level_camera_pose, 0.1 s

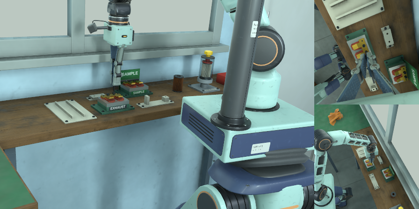R -108 358 1185, 0 100 1, -50 -1 86, 4. Camera 454, 3 35 94, 100 -8 0
R473589546500600501450499586004

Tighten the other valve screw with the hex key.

R473589547500600501414499550000
